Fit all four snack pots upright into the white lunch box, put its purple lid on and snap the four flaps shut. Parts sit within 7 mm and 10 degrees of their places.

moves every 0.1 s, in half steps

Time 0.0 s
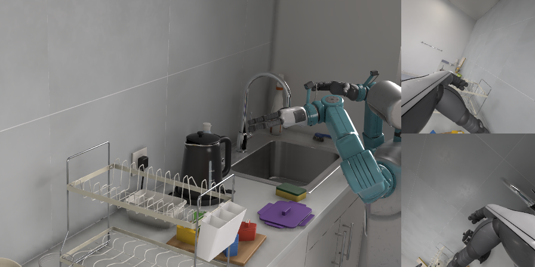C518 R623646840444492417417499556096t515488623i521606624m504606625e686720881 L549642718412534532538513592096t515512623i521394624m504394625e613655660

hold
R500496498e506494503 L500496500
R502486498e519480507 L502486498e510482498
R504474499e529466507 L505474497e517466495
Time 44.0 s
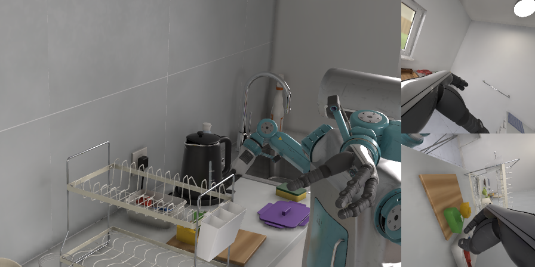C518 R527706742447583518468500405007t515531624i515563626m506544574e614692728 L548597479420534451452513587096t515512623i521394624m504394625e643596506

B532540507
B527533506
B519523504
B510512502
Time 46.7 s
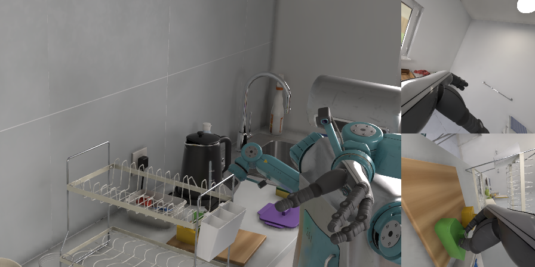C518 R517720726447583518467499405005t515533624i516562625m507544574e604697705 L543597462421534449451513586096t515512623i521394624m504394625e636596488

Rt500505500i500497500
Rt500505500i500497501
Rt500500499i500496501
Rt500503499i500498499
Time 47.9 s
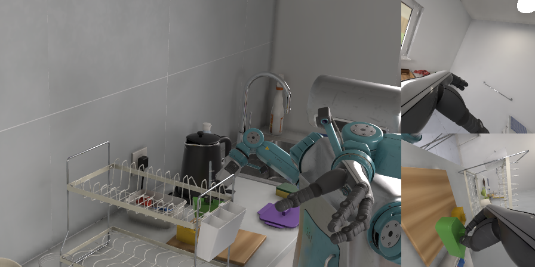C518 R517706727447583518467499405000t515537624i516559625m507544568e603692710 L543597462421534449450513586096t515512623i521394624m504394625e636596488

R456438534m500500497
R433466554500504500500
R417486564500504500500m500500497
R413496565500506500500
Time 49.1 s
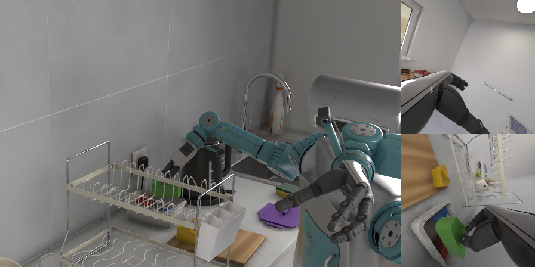C518 R482702748450583523457499410000t515537624i516559625m507545562e573675725 L543597462421534449451513586096t515512623i521394624m504394625e636596488

hold
R508510501502502502500
R514524504502504502500
R510544504e508528487
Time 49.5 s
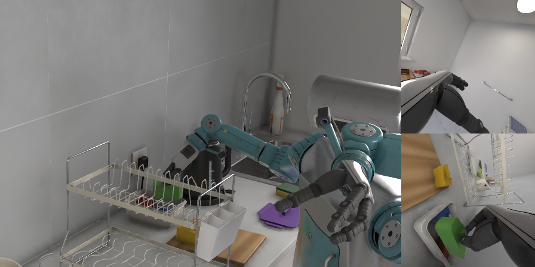C518 R484705748449582525456500410000t515537624i516559625m507545562e575677724 L543597462421534449451513586096t515512623i521394624m504394625e636596488

R502558500
R498562498
R496558499
R496546497
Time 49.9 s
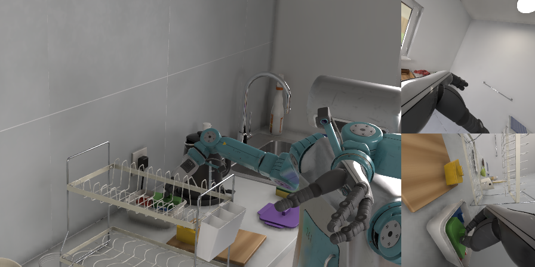C518 R484717748449582525456500410000t515537624i516559625m507545562e575682722 L543597462421534449451513586096t515512623i521394624m504394625e636596488

R496534497
R498522498
R498510500
hold
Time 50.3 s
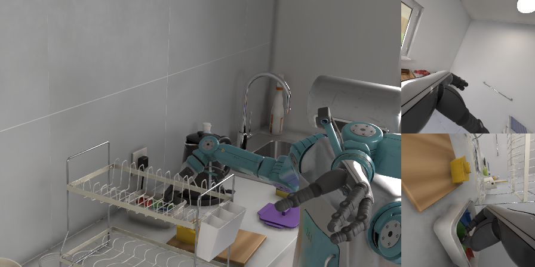C518 R483722748449582525456500410000t515537624i516559625m507545562e574683721 L543597462421534449451513586096t515512623i521394624m504394625e636596488

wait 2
R500502500t501506498i501494498
R500504500t500501500i500499500
Rt500499500i500501500
Rt500498500i500502500
Rt500498500i500502500
R500498500i500502500
R500466500
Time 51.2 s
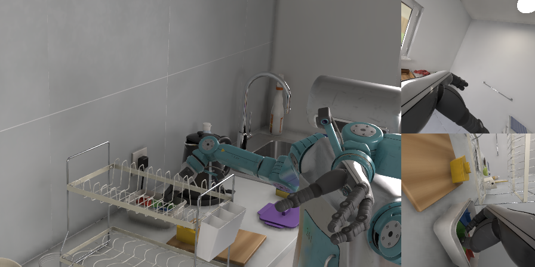C518 R483722748449582525456500410004t515535624i516562625m507545562e574683721 L543597462421534449451513586096t515512623i521394624m504394625e636596488

R503430496t501498500
R512420476500502500500t501497500i500499500m500500502
R522432451500504500500t500497500i499500500m500499507
R532460426500506502500m500499505e553526484
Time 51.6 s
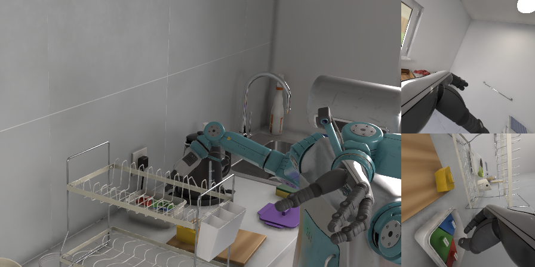C518 R486706741449582526454500411006t515532624i515562625m507544566e579681723 L543597462421534449450513586096t515512623i521394624m504394625e636596488

R538484409500506502500m499499508e561540471
R544498400500508502500t500499500
R544500398500508502500m500500505
R542500397500506500500
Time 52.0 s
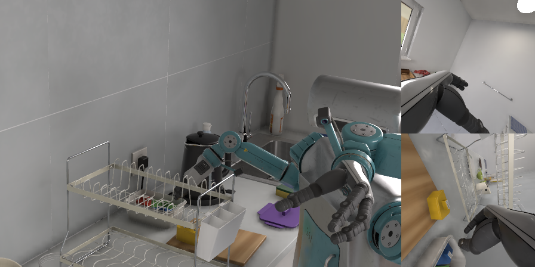C518 R494706722450581530449500414007t515531624i515563625m506543572e593689716 L543597462421534449450513586096t515512623i521394624m504394625e636596488

R540502401500506500500m500500502
R535518420
R525532443500502502500
R513526470
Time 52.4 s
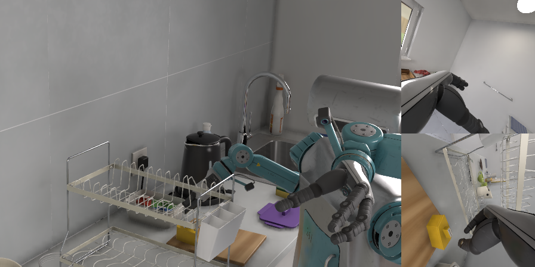C518 R502710705451581532445500416007t515531624i515563625m506543574e602694709 L543597462421534449450513586096t515512623i521394624m504394625e636596488

R504512488
R500502498498500500500
hold
R500500502
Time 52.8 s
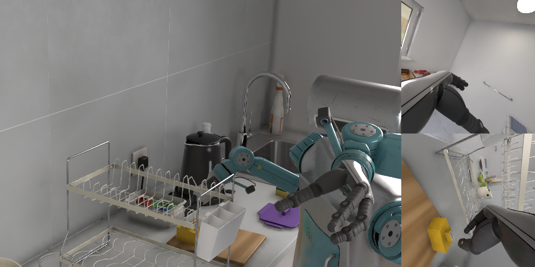C518 R502710704451581532445499416007t515531624i515563625m506543574e603695707 L543597462421534449450513586096t515512623i521394624m504394625e636596488

hold
hold
hold
R500518500t500497500i500503500
R500538502502500498500
